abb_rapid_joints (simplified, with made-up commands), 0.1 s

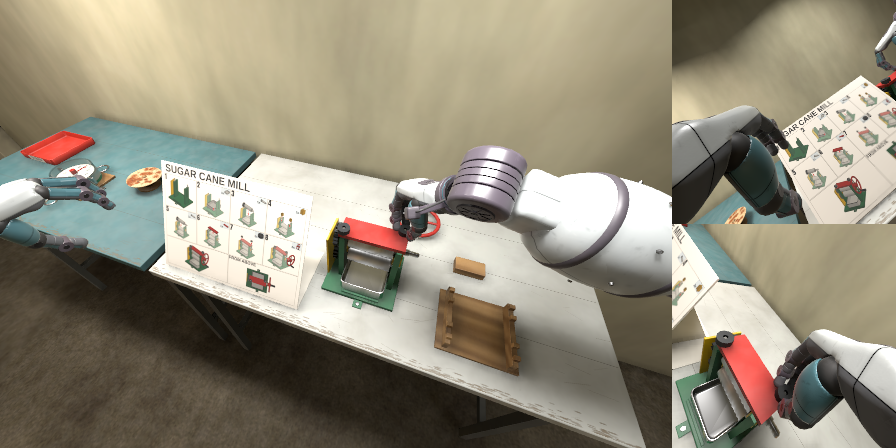R joints 69 58 -57 135 43 -81 57, 572 -157 204, 2 2 -100, 98 20 2, 16, tips 13 38 152, 35 72 153, 9 77 154. L joints 106 107 -102 117 151 -22 -73, 538 501 263, 45 -29 -85, -72 45 -53, 71, tips 21 -12 153, 34 -104 155, 9 -104 154. Torso joints 509. Base. Head 0 48. Camera 174 1 658, 67 0 -74, 0 -100 0
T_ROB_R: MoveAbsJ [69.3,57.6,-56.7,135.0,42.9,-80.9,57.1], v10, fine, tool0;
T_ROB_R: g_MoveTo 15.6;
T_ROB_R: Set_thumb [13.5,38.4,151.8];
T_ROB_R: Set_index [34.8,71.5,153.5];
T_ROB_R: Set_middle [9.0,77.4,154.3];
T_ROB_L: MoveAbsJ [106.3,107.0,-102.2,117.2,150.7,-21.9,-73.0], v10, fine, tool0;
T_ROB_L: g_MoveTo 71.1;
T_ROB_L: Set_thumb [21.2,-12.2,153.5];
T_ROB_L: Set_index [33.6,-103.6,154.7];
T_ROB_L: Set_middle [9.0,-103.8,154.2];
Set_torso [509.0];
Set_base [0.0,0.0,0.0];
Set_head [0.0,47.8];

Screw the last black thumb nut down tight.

T_ROB_R: MoveAbsJ [69.5,55.5,-56.8,135.2,40.2,-87.4,63.8], v100, fine, tool0;
T_ROB_R: g_MoveTo 1.1;
T_ROB_R: Set_thumb [34.7,62.8,143.8];
T_ROB_R: Set_index [31.8,63.5,150.4];
T_ROB_R: Set_middle [8.0,63.0,148.3];
T_ROB_L: MoveAbsJ [106.3,106.9,-102.2,117.1,150.7,-21.8,-73.0], v10, fine, tool0;
T_ROB_L: g_MoveTo 71.3;
T_ROB_L: Set_thumb [21.4,-11.7,153.5];
T_ROB_L: Set_index [33.6,-104.1,154.7];
T_ROB_L: Set_middle [9.0,-103.6,154.2];
Set_base [0.1,0.0,0.0];
